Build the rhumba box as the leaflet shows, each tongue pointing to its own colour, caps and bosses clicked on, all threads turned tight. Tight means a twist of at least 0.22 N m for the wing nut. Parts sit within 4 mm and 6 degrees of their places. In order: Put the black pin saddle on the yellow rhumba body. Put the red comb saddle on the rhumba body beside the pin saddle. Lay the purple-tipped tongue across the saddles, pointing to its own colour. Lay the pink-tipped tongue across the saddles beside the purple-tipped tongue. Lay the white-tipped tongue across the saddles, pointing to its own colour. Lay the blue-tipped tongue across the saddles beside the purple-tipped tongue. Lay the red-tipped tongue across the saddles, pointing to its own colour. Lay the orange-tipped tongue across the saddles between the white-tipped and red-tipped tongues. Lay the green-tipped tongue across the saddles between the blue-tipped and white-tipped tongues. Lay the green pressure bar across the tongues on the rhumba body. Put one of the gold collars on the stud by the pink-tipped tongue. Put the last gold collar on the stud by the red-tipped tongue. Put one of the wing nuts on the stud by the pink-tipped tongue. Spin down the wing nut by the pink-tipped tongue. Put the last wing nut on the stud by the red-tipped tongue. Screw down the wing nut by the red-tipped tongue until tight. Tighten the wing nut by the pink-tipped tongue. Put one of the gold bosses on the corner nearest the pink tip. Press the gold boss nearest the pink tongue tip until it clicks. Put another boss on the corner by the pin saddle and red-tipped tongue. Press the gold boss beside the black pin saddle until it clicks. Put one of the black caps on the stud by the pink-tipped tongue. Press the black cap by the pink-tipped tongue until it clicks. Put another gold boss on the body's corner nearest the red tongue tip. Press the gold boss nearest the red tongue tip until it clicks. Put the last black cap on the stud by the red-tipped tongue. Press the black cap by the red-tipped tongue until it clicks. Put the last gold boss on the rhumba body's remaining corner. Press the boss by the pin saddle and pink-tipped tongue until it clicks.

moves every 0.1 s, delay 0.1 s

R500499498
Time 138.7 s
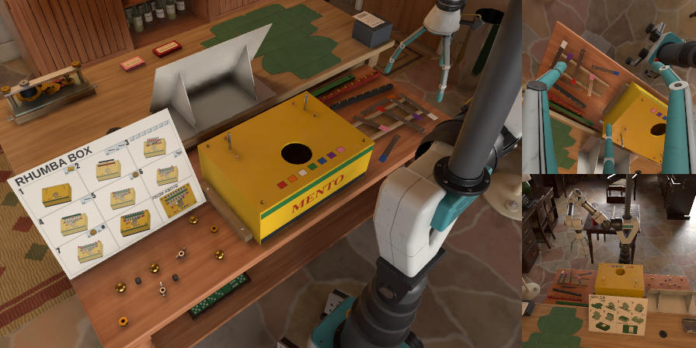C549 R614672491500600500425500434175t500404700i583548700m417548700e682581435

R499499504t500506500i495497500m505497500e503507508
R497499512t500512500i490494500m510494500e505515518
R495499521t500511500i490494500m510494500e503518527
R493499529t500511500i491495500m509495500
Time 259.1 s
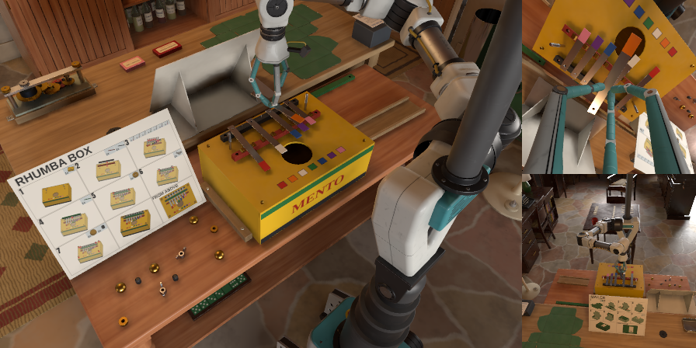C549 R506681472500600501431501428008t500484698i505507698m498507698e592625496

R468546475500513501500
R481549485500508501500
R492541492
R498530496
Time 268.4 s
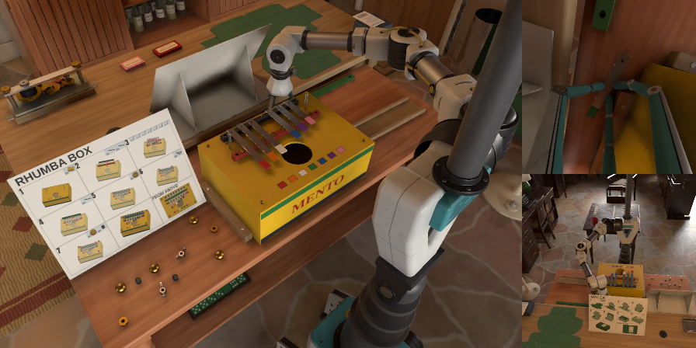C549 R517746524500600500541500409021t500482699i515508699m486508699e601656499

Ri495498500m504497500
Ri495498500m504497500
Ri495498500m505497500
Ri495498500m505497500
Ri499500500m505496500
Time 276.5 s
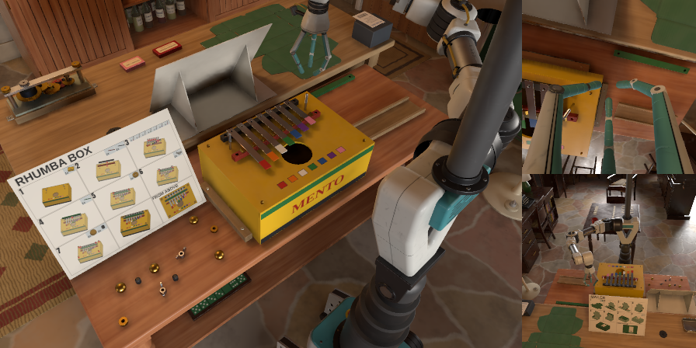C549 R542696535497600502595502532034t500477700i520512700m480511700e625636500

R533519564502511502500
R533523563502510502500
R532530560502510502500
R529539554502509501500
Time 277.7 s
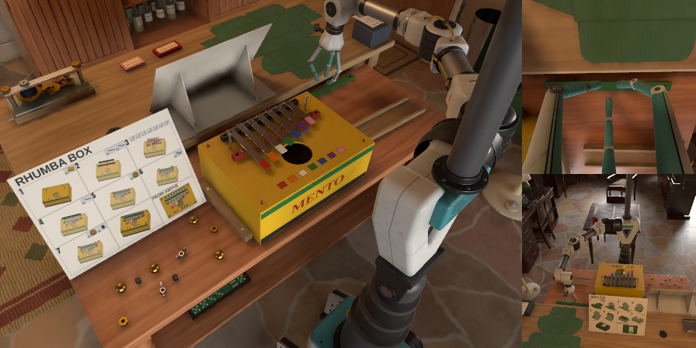C549 R561733573496600506599504512034t500477700i520512700m480511700e623651501

hold
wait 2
R500498498
hold
hold
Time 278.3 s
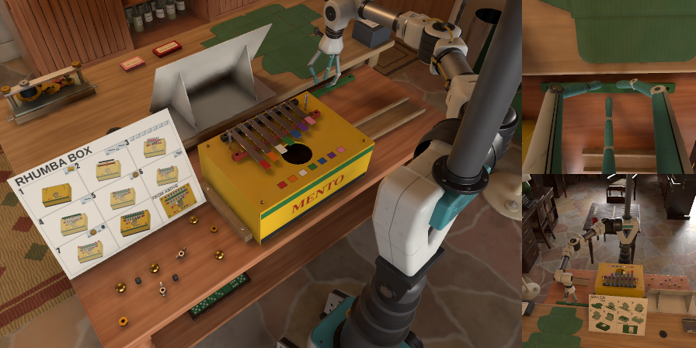C549 R561737573496600507599504512034t500477700i520512700m480511700e622653501

hold
hold
R500497498
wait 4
R500508498500501501500t500496500i504502500m496502500
R500517497
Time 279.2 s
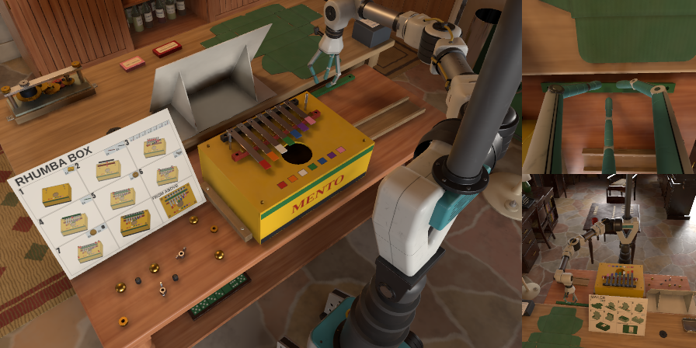C549 R561737573496600507599504512034t500477700i520512700m480511700e623653501

R500523497t500497500
R500522497
R503515494
R507508489
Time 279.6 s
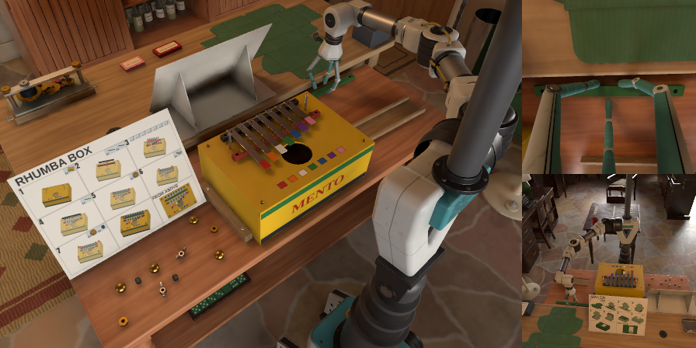C549 R560743573495600506599504511042t500473700i524514700m476513700e622655500

R510503485
R511498483
R509489487500502500500
R504481493499506500500
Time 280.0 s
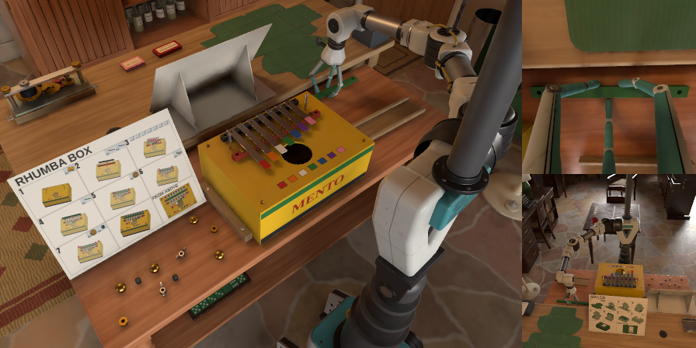C549 R563745569495600507599504511042t500472700i524513700m476513700e627656500

R501479496498516500500
R500484497497526500500
R501490496496535500500
R502494496496540500500
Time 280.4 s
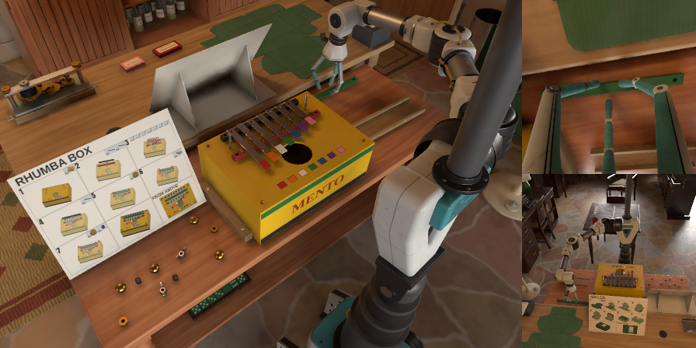C549 R564740568496600505600505493042t500472700i524514700m476513700e629654500

R502495495496542500500
R502496495496542500500
R502496495497541499500
R502496496497540499500
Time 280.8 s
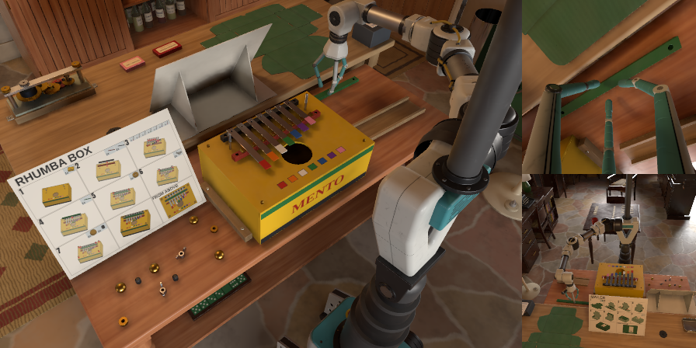C549 R565739567497600502587503450042t500472700i524514700m476513700e628654500

R502496496498533499500
R502497497498526499500
R501497497499517499500
R501498497499511499500
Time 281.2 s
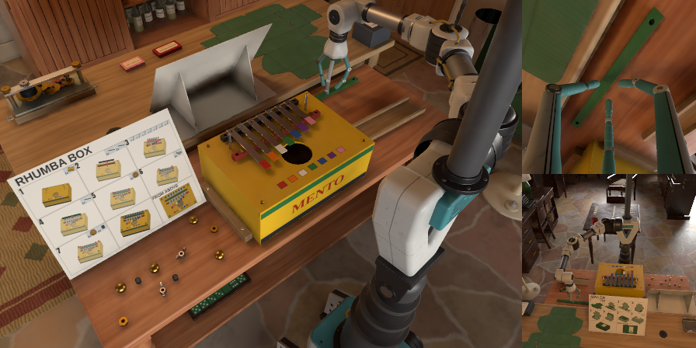C549 R566738566499600501566501425042t500472700i524514700m476513700e627654500

R500498498
hold
hold
hold
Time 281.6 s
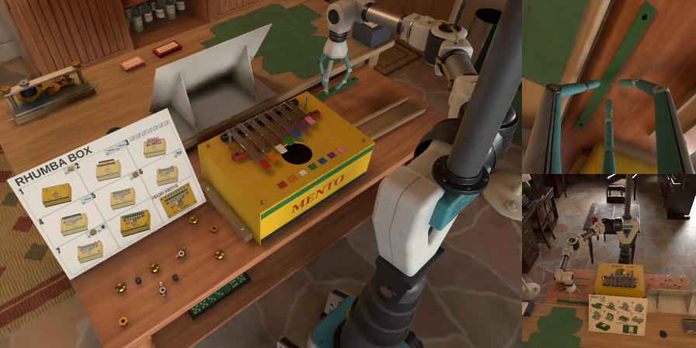C549 R566738566500600500559500419042t500472700i524514700m476513700e627654500

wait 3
R500504499t500497500i502502500m498502500
R499510500
R499515501501499500500i502501500
R499517500
R499514500
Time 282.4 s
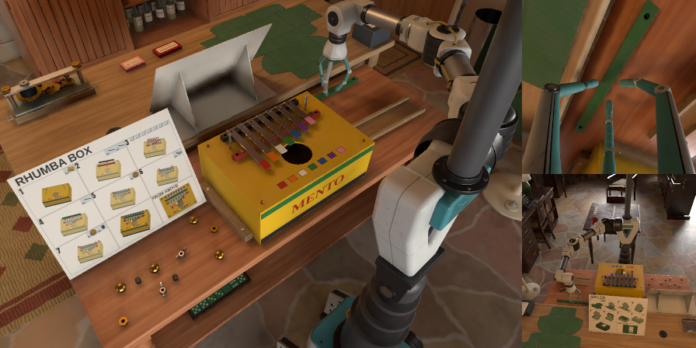C549 R566741566500600500559500419048t500469700i526515700m474515700e626655500

R500511499
hold
R500502498
hold
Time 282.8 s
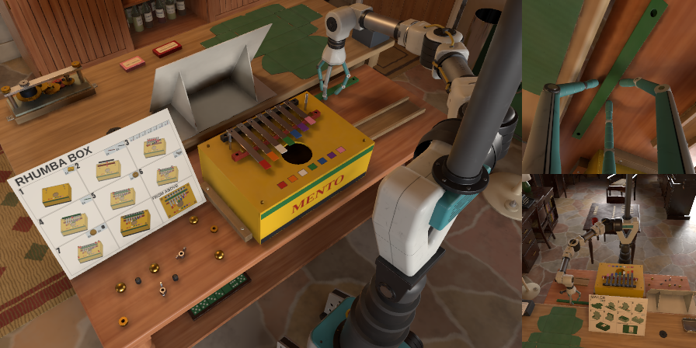C549 R565745567500600500560500420048t500469700i526515700m474515700e625657500

hold
hold
Rt500505500i495497500m505497500
hold
Rt500505500i495497500m505497500
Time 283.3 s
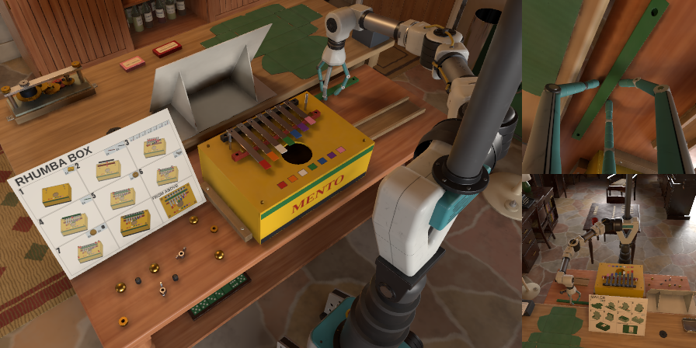C549 R565746566500600500560500420042t500472700i524514700m476514700e625657500

Rt500505500i495497500m505497500
Rt500505500i495497500m505497500
Rt500501500i495497500m505497500
Ri495497500m500499500
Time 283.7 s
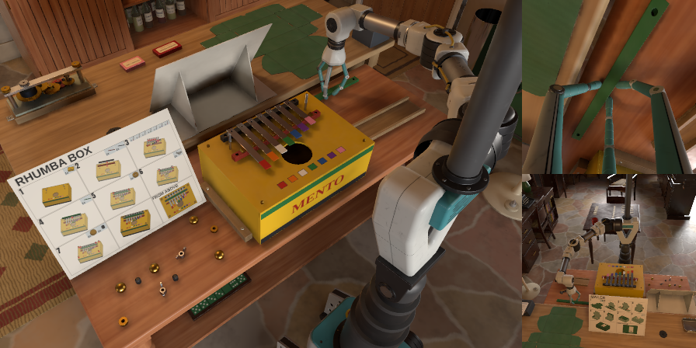C549 R565746566500600500560500420031t500477700i518511700m482511700e625657500

Ri495496499
Ri495496499m499500499
Ri495496499
hold
Ri499498499
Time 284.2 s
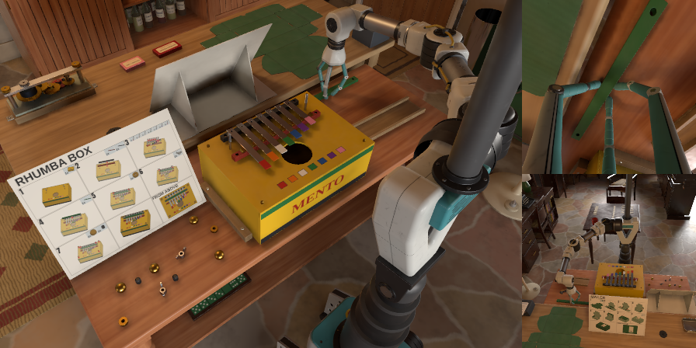C549 R565746566500600500560500420028t500475700i513509700m482510699e625657500

Rt500508498i494494497m507496498
Rt500514496i486490494m515491495
Rt500518494i482487492m518489493
Ri486487493m511490495
Ri489488494m508491496
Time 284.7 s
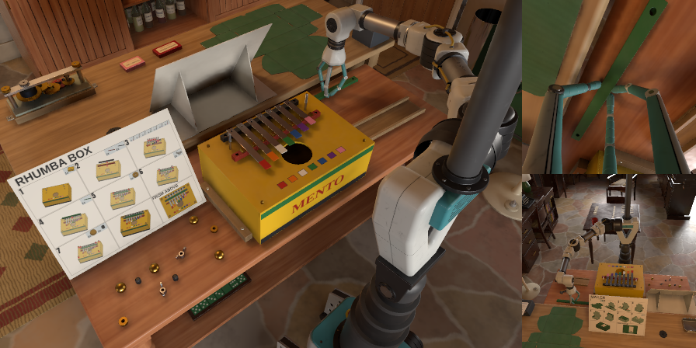C549 R565746566500600500560500420016t500477699i505508697m493508697e625657500

Rt500516495i491487495
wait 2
R500488498
R500476498
R499459497
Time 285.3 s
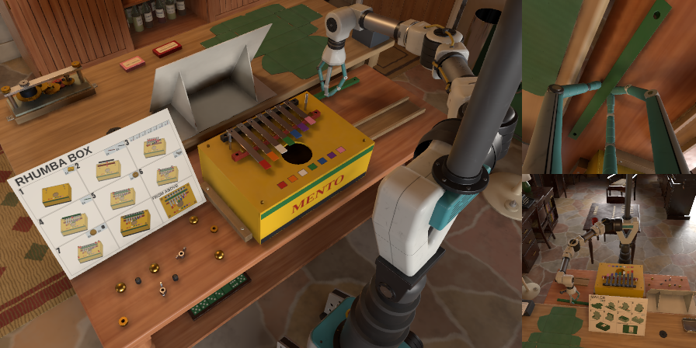C549 R565745566500600500560500420016t500477699i504508697m493508696e625657500

R497446494e503477502
R493437488i492486495m507490496e504473502
R489433481
R484434471
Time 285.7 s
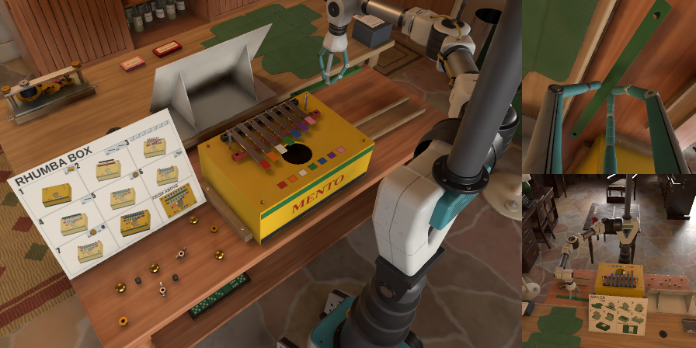C549 R564732565500600501560501420016t500477699i504508697m493508696e627650500

R478439463500499500500
R473447455
R469455448501499500500i493485495
R466463443501499501500
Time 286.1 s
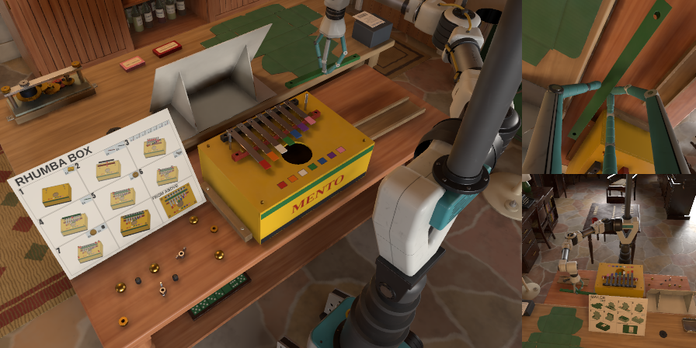C549 R558713556499600501560501420016t500476699i504508697m493508696e630643500

R464469440
R463473439500498501500
R462475439
R462475439500498500500e482490502
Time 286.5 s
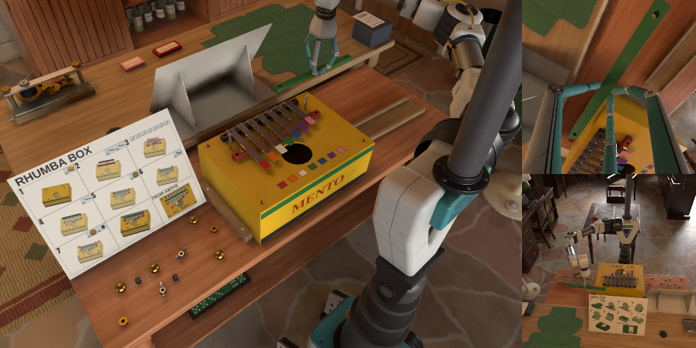C549 R546702536498600502561503421015t500476699i504508697m493507696e630639500

R462475438i494485495m506490497e481488501
R463476438501499500500
R463475438501499501500
R463476438
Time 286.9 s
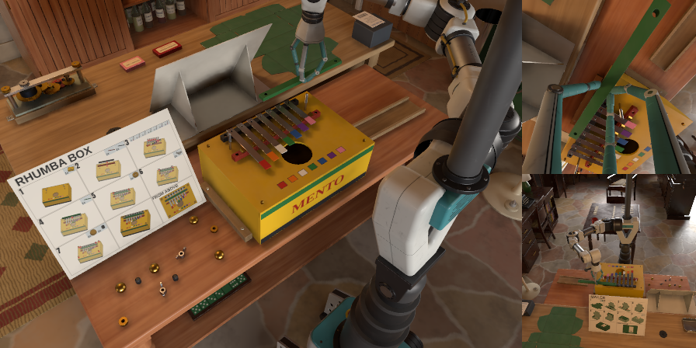C549 R534694517498600503562504422015t500476699i504507697m493507696e623636500

R462476438500498501500
R462475438
R462476438501498500500
R462478438
